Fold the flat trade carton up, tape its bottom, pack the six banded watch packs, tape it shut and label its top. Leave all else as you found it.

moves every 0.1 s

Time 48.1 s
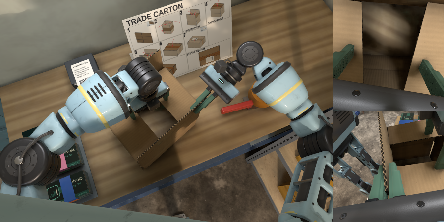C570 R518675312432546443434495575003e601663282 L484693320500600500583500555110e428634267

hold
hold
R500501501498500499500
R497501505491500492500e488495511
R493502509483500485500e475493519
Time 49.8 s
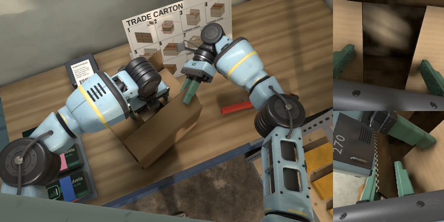C570 R510680321455532417454572552022e569653298 L484693321500600501583500555110e428634267

R491509510512500511540
R486511516521500520527
R489504513526499523500
R494499507527500523500
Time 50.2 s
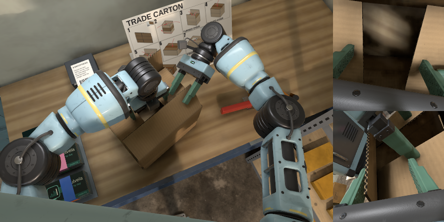C570 R506682325446540426439543567064e571654298 L484693321500600501583500555110e428634267

R496501505525501521500e531501492
R496505506522500519500
R496510506518500515500
R496513505514501511500 L498498501500501500500
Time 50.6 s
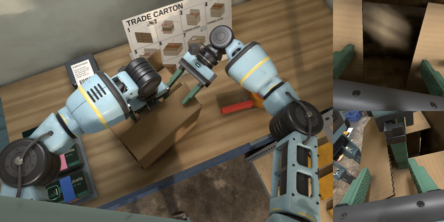C570 R504682327434545440433501574064e581655295 L484693320500600501583499556110e428634267

R498513503512500509500 L495478500503506499500
R499512501510500508500 L493457498506511498500
R500511501508501505500 L490448498508514497500
R501508500505501503460 L487453499509515497470e470475492
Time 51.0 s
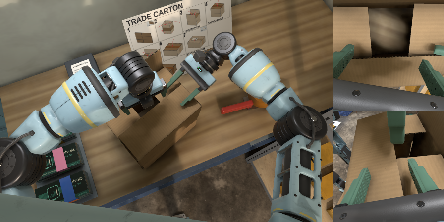C570 R503685328428544446435484574064e584658293 L481678320503600508590494544110e420627266

R502505499503500502460 L482467500512520496500e461483489
R503505497502500501460 L479479500515526494500e452495486
R504504495501500500460 L475486500517529493500
R506504492 L472490499518529494500
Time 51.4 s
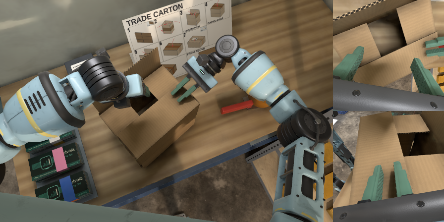C570 R505686327427544447435481573012e587659291 L472667320517595526598481506080e401623260

R507505491 L472492498518529494500
R507505492 L473492497518530494500
R506506494 L472492497518530494500
R504507496500500499500 L473492497518530494500e462520470
